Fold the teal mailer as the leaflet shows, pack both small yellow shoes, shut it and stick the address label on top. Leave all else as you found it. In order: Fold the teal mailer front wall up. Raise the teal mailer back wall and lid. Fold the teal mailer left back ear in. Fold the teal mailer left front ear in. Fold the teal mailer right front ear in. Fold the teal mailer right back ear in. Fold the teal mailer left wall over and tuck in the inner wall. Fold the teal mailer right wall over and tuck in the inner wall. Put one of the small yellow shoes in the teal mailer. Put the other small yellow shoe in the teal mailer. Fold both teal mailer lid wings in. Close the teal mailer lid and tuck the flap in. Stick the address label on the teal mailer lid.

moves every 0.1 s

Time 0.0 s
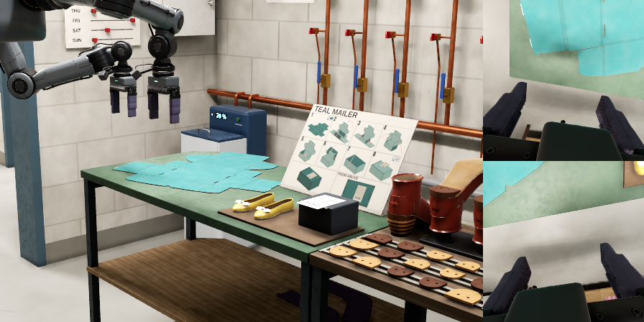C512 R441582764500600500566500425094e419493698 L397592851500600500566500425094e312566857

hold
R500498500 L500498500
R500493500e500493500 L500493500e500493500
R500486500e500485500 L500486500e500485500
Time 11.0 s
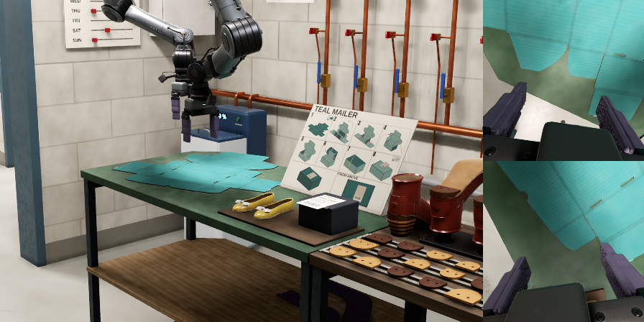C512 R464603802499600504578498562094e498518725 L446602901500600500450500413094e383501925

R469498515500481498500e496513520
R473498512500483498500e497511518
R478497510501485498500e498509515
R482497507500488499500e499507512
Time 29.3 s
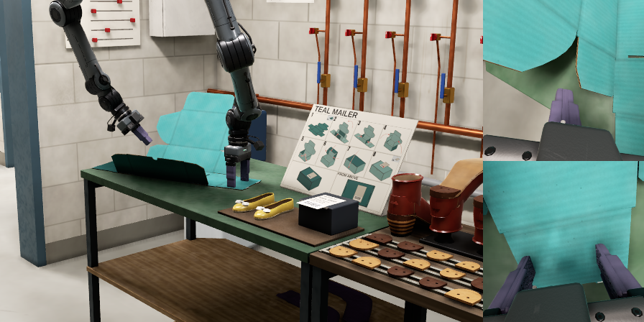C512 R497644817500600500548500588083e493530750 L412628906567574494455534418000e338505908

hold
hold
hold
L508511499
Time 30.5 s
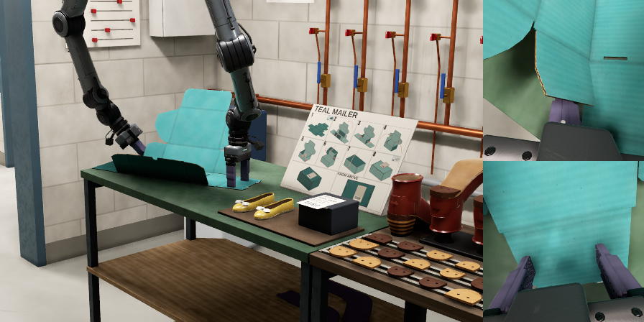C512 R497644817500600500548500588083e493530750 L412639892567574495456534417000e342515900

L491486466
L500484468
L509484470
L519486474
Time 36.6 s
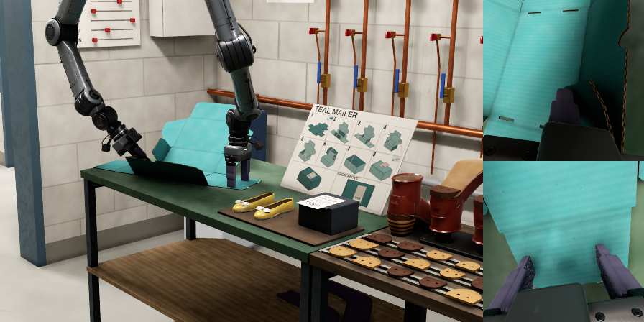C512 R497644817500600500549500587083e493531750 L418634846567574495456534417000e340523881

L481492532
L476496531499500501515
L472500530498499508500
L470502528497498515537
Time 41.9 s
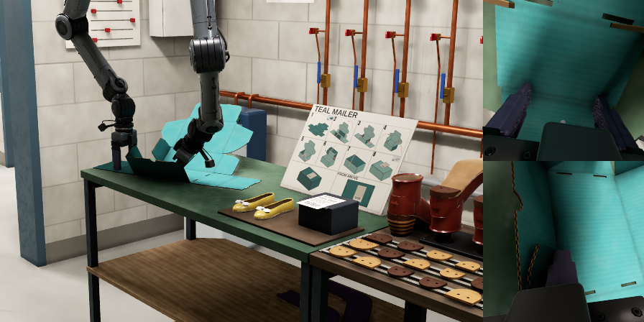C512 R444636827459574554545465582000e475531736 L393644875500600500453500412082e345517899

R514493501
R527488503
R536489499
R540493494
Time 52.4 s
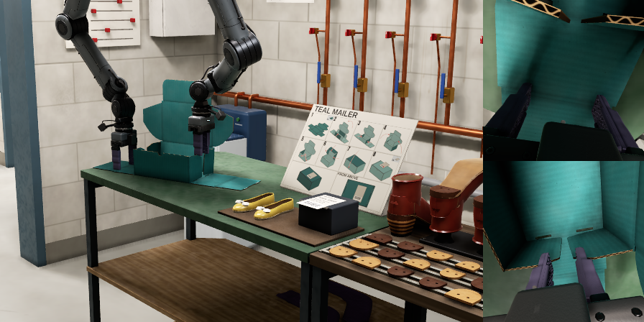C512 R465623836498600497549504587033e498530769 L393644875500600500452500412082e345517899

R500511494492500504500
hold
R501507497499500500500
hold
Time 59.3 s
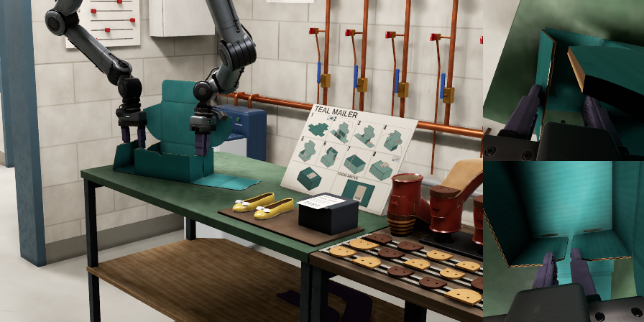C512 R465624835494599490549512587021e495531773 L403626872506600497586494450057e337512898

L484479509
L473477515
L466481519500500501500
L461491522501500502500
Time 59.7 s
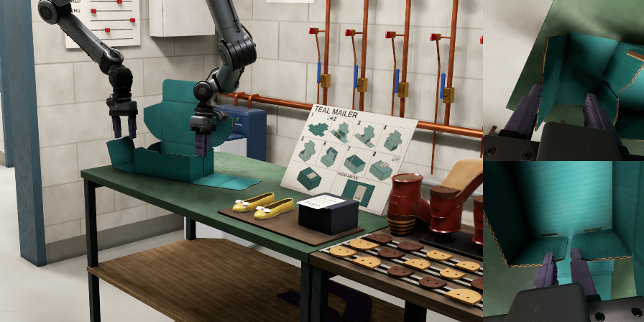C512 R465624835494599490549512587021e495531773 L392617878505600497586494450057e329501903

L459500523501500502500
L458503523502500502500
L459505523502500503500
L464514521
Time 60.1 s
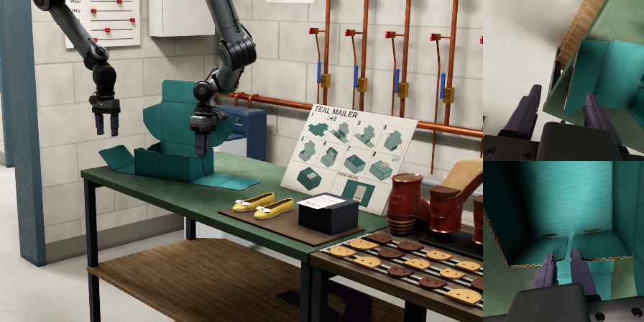C512 R465624835494599490549512587021e495531773 L374617889501600499586498450057e323490907

L471525517501500501500
L483536509501500501500e507520492
L494543502
L500541500
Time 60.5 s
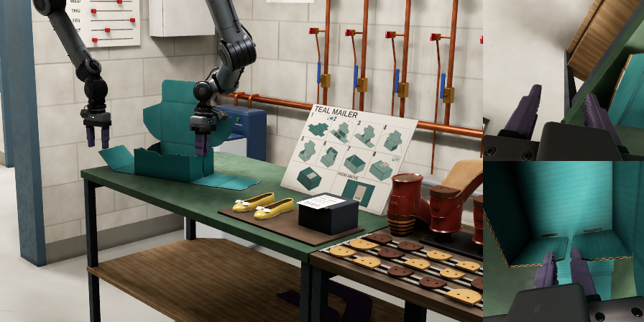C512 R465624835494599490549512587021e495531773 L366632894501600500586500450057e325497904

L499533499
L500519500
hold
hold
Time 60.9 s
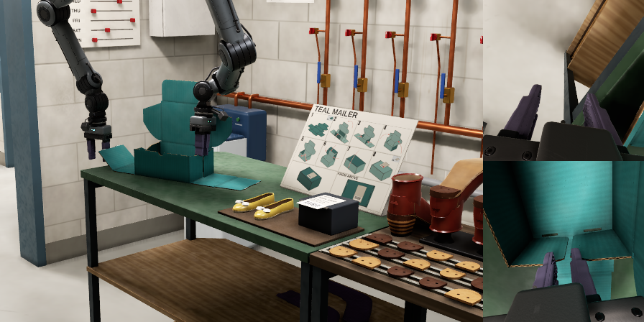C512 R465624835494599490549512587022e495531773 L366642894500600500586500450057e329505900

hold
L505500496500500500533
L510500493
L516500491
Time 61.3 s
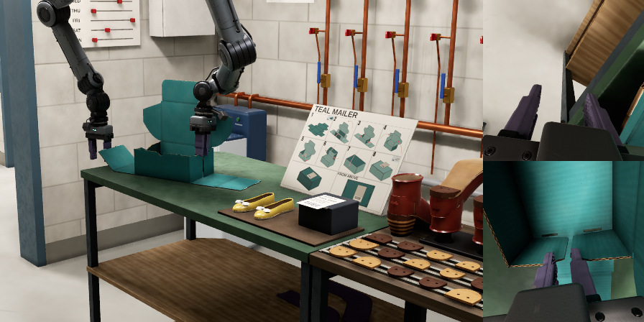C512 R465624835494599490549512587021e495531773 L368642892500600500586500450057e329506899

L519500489
L521500487
L520500487
L518500490
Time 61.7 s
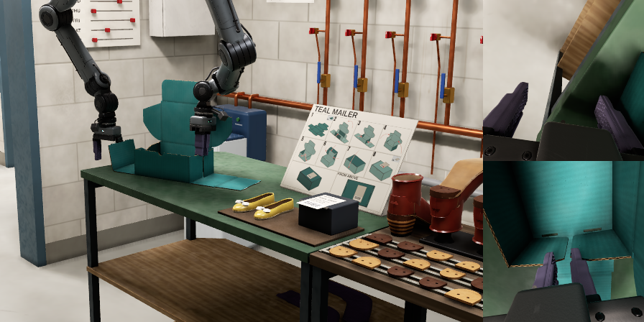C512 R465624835494599489549512587021e495531773 L377642887500600500586500450090e332509897

L515499491
L510491493e502499504
L507482495
L508476494
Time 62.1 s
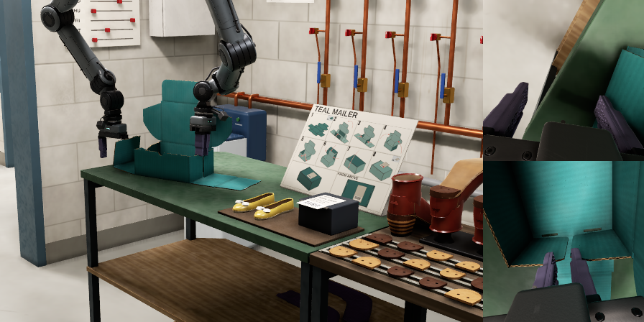C512 R465624835494599490549512587022e495531773 L382637884500600500586500450090e332509898

L513473491
L519472488
L525473485
L529477482
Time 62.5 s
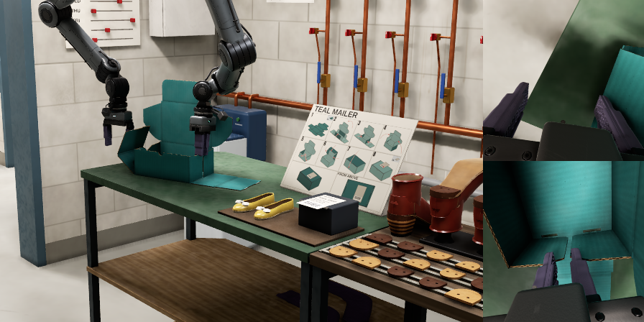C512 R465624835494599490549512587021e495531773 L389625881500600500586501450089e331506900

L531481481
L532486480
L532491480e517519492
L532496480
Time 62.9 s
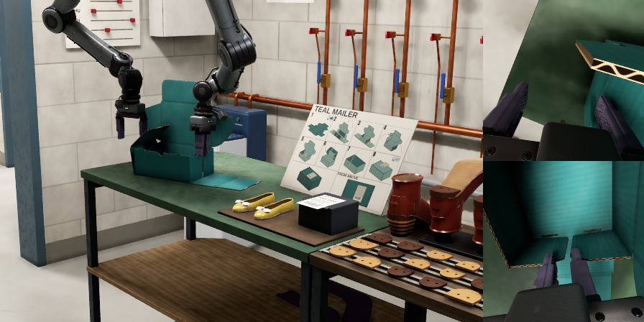C512 R465624835494599490549512587021e495531773 L402618872500600500586500450090e335511898

L532500481500500501495
L533504480
L531510481500500500479
L522519487
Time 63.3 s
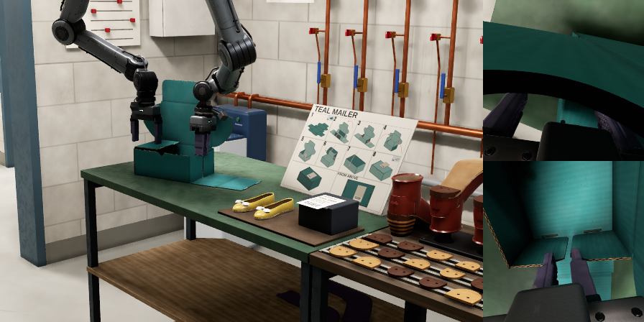C512 R465624835494599490549512587022e495531773 L416620864500600500586500450090e345522891

L513526492500500500465
L505527497e515506500
L499525500500500500475
L495522502
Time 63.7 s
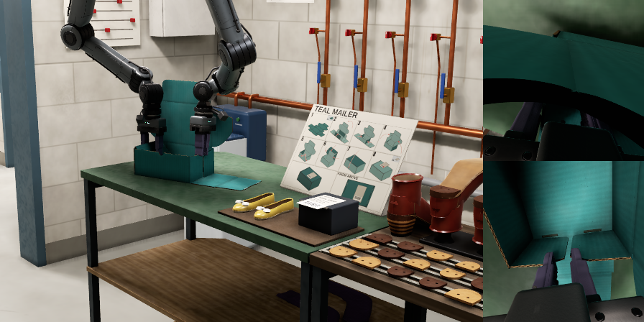C512 R465624835494599490549512587021e495531773 L419631863499600500586501450043e352525890

L494521502500500499471
L491519504
R500508497 L491518504500500500480
L495514502
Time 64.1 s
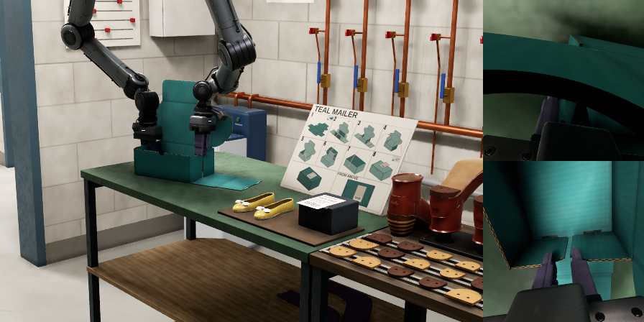C512 R465624835494599490548512587023e495531773 L416637864501600500586499450014e352525890

hold
hold
L496509501500500501495
hold
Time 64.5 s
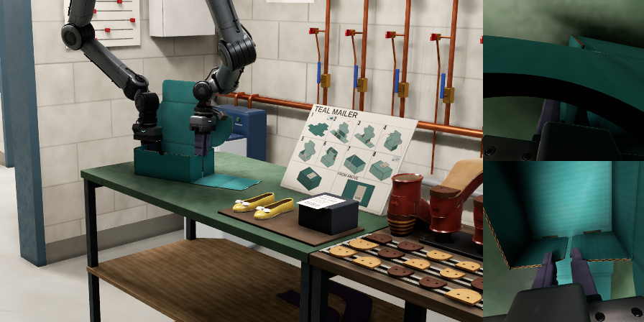C512 R465624835494599490548512587023e495531773 L416638865501600500586500449013e353525890

hold
hold
L496512500500500501508
L496516500
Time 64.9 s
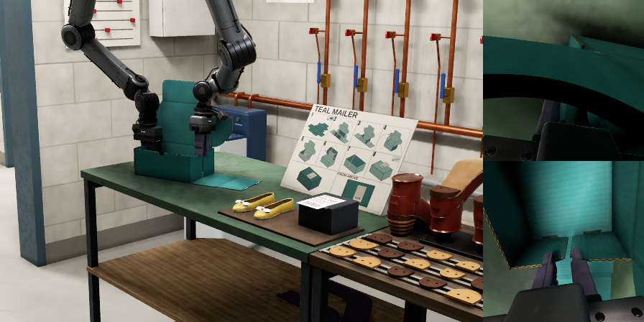C512 R465624835494599490548512587023e495531773 L416638865500600500586500450014e353525890

L496518500
L496518500
L496515500
R501506496500501500503 L496515500500500500500
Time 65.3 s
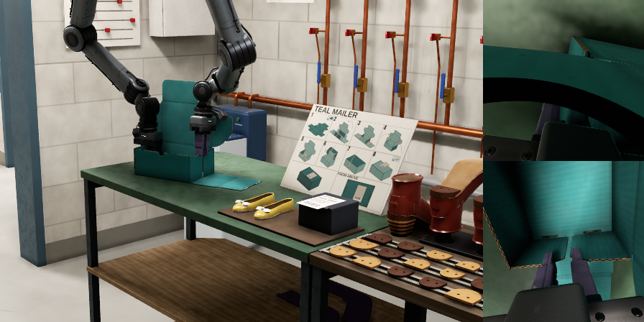C512 R465624835494599490548512587022e495531773 L416642865500600500586500450014e355527888

R502493496504502497503 L497514500
R505480494508505495515
R518478489507516495500
R532485482504528497527
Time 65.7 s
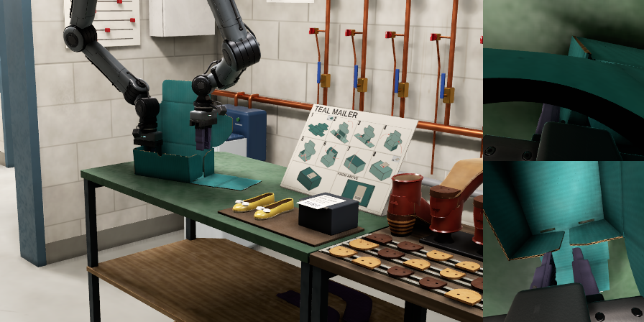C512 R469617832499600498559502581025e499530763 L416642865500600500586500450014e355527888

R539494478502535499500
R542501477500539500530
R539509479500541501500
R535516480500541502500
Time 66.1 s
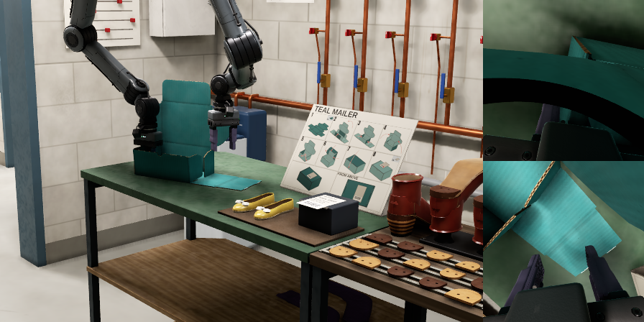C512 R486618823499600500594501534057e499528748 L416642865500600500586500450014e355527888

R530523482500541502500
R527528485500541502500
R524530486500540503500
R522531487501538503500
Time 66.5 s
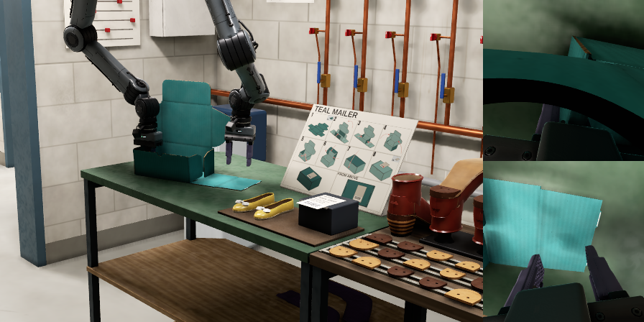C512 R498629816495600502596505472057e494528743 L416642865500600500586500450014e355527888

R516531490501527502500
R509529494500515501500
R504517498
R501505499500501499500
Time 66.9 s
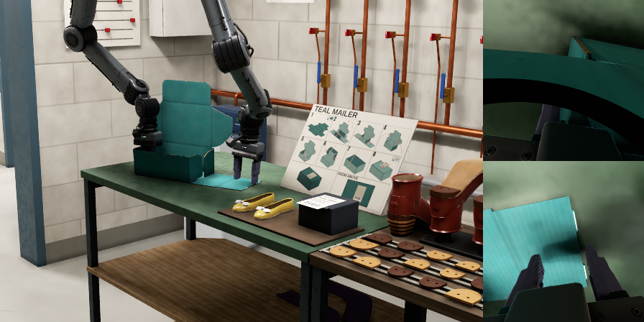C512 R503641814493600504584508446057e491530746 L416642865500600500586500450014e355527888

hold
hold
L496512500
hold
R500500500
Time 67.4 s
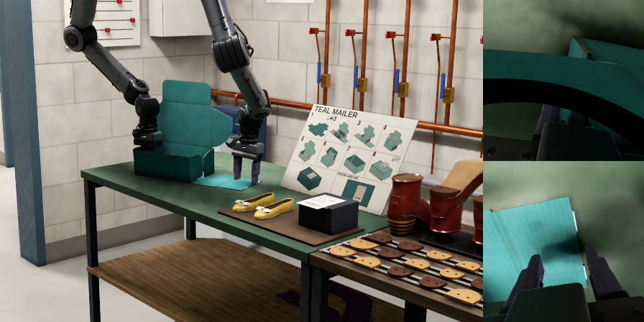C512 R503641814494600504584507446057e491530746 L416642865500600500586500450014e355527888

hold
R501500500
R501500499
hold
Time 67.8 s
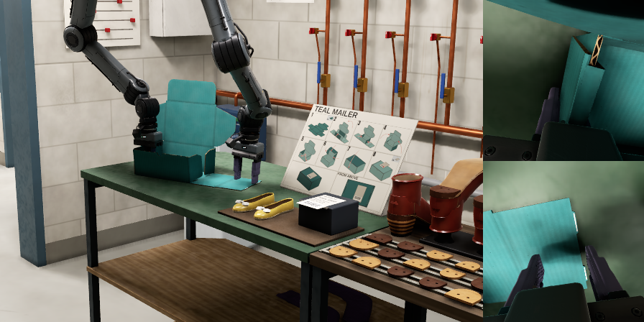C512 R503641814494600504584507446057e491530746 L416642865500600500586500450014e355527888

hold
L496514500
L496515500
hold
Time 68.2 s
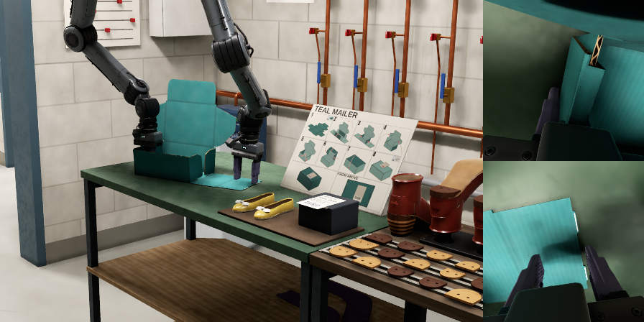C512 R503641814494600504584507446057e491530746 L416643865500600500586500450014e355527888

hold
hold
hold
hold
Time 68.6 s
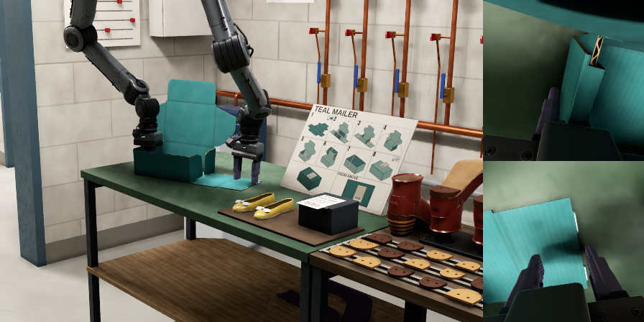C512 R503641814494600504584507446057e491530746 L416643865500600500586500450014e355527888

L496516500
L496517500
hold
hold
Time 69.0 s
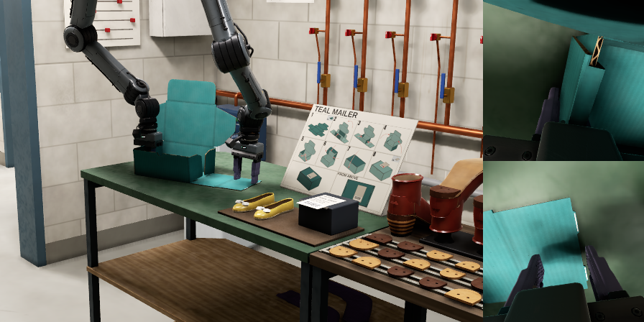C512 R503641814494600504584507446057e491530746 L416643865500600500586500450014e355527888

L496517500
hold
hold
L496518500
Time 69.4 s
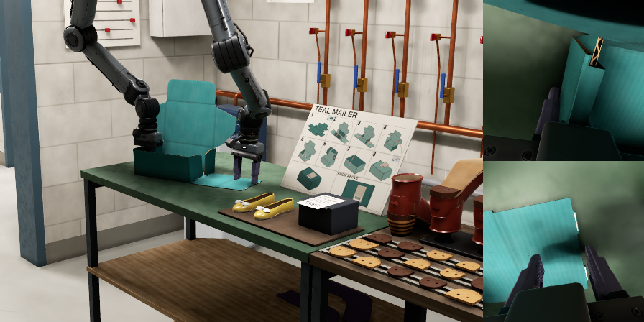C512 R503641814494600504584507446057e491530746 L416643865500600500586500450014e355527888

hold
hold
hold
hold
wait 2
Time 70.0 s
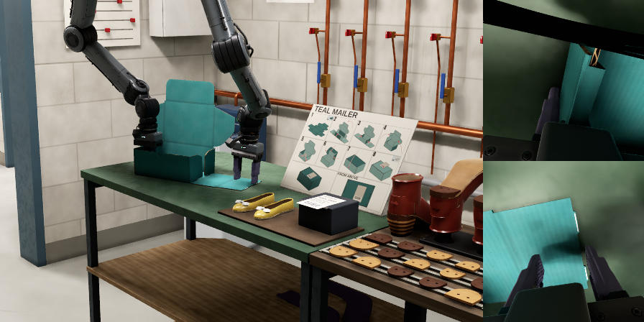C512 R503641814494600504584507446057e491530746 L416643865500600500586500450014e355527888

hold
R501507499 L497516500500500500504
R500513501 L497514500
R495509503 L498512500
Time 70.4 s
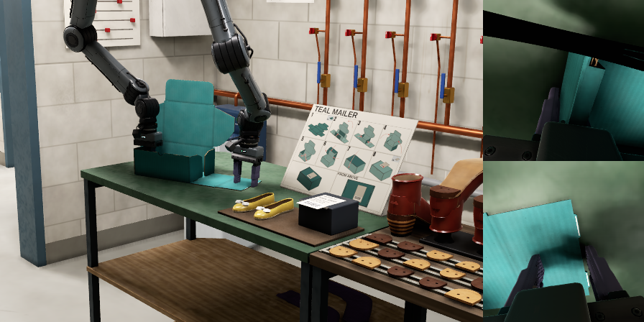C512 R503644815494600504584507446057e490531748 L416643865500600500586499450014e355527888

R492503504 L498510500
R493502503 L499508500
R494501503500500502500 L499507500
R495501502493500507500 L499506500
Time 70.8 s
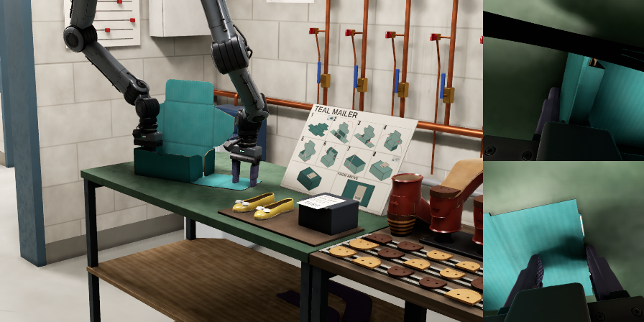C512 R502644815494600501584506446058e490531749 L416643865500600500586500450013e355527888

R495499502487499511500 Le505501501
R494499501491495509500
R493498500498491506500
R493494500504494510500
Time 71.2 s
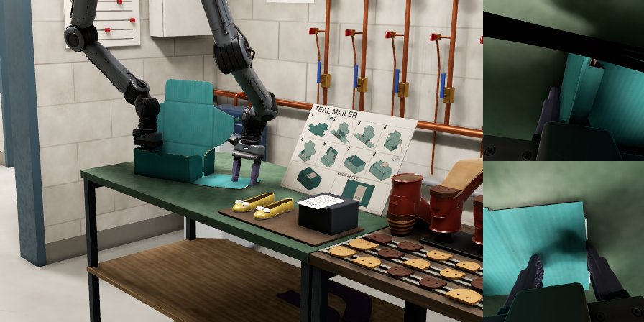C512 R501643815483598489587510452059e491533760 L416643865500600500586500449013e355527889

R495488502508500514500
R492480505
R488475506503500500500
R482475510504501492500
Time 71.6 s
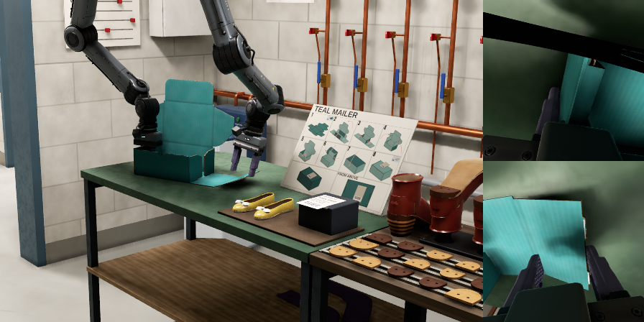C512 R499633816478598496586517451059e491532756 L416642865500600500586500450014e355526889

R477477512506502487500 L500507499500500500500
R471480515506502489500
R468485516505501493500
R471492515
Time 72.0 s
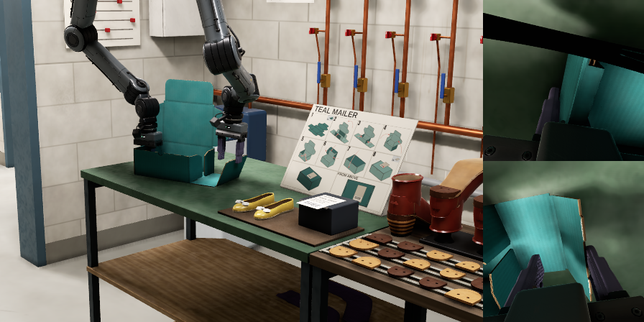C512 R488625823494600503586507450058e485531744 L416642865500600500586500450013e355527889

R475498513
R477502513
R480504511500500500500
R488503506
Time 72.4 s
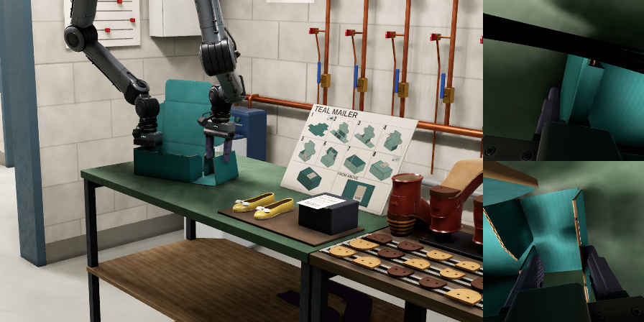C512 R479626828494600503586507450058e482533747 L416642865500600500586500450013e355527889

R497499501
R508489494
R517479489
R527478484
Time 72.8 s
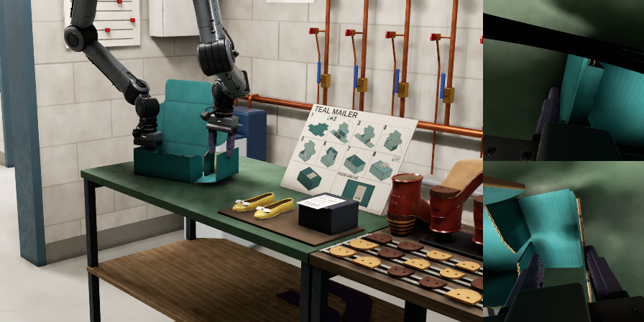C512 R483620825494600504586507450057e480533745 L416642865500600500586500450013e355527889

R533482480499500499500e502496489
R538491477499500498500e510495489
R542499476498500498500e515494489
R543503475498500498500
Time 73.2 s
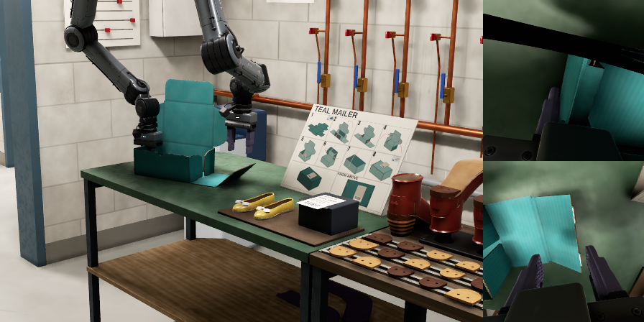C512 R500617816497600502587504450057e484530740 L416642865500600500586500450013e355527889

R541505476498500497500
R536514477
R529525482499500498500
R517536490
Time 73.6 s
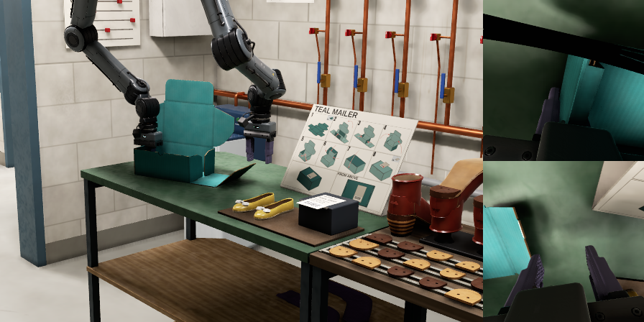C512 R515625807500600500587500450057e491527737 L416642865500600500586500450013e355527889

R506543496 L499507499
R501541499
R500533499
R500518499
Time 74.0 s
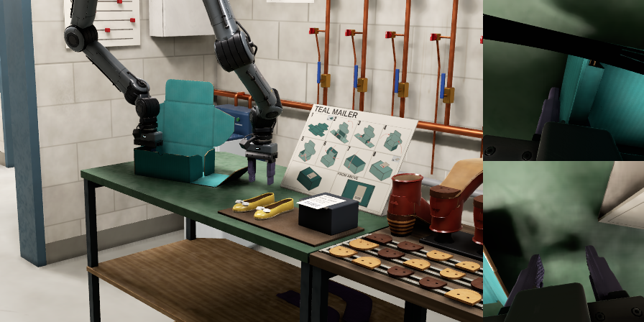C512 R515641807500600500587500450057e493529744 L416642865500600500586500450013e355527889

R500506500
hold
hold
R496499502500500500533
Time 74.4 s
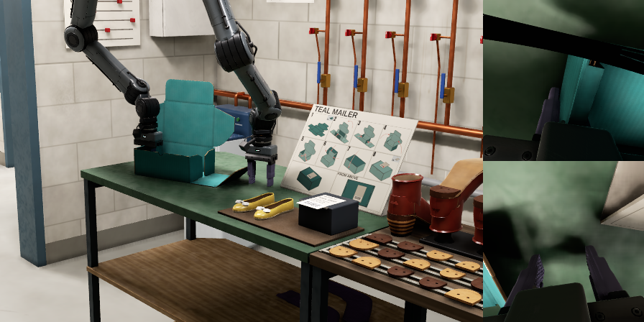C512 R515642807500600500587500450057e493529745 L416642865500600500586500450013e355527889

R491500505
R484500509
R480500511
R478500512
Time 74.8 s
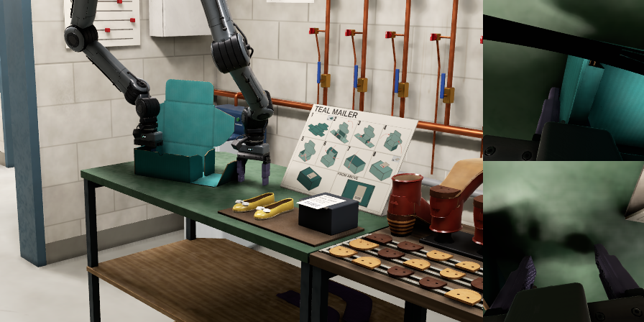C512 R508642812500600500587500450087e490530746 L416642865500600500586500450013e355527889

R480500511
R483500509
R485499508
R489491505
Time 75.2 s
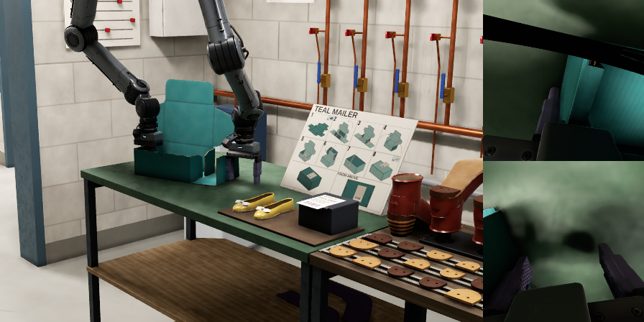C512 R501641816500600500587500450090e487532747 L416642865500600500586500450013e355527889

R492482503
R491476504
R486473507
R480473511
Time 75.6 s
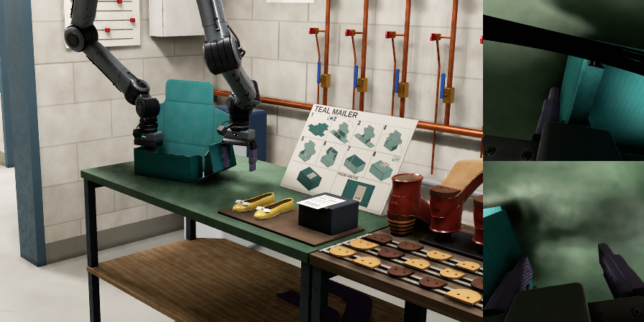C512 R497630818500600500586499450089e484531743 L416642865500600500586500450013e355527889

R475474514
R471477516
R469481517
R468486517
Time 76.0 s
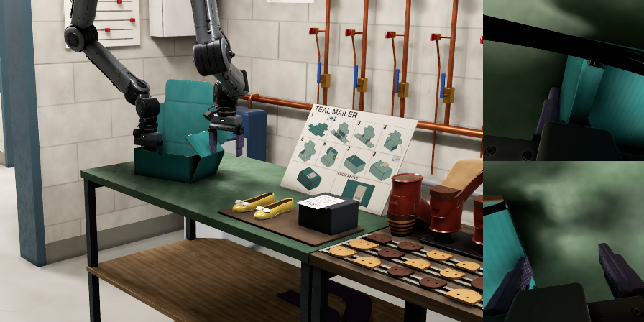C512 R485620825500600500587500450090e477533743 L416642865500600500586500450013e355527889

R467490518
R467496518
R468500518500500500495
R468505518
